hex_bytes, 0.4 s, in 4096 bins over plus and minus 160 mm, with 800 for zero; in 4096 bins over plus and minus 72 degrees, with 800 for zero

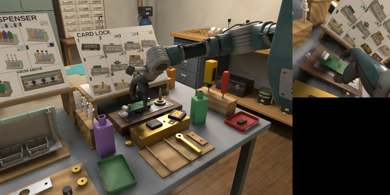R -33 378 759, 0 100 0, -56 0 83, 65, tips 15 7 124, 24 87 125, 7 87 125, -10 40 66, -22 39 59. Camera 1288, -1 44 90, 100 1 0

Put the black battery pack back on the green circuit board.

54E4CF7947FD7FF6C4418800800800800800800800800800800800800800800800
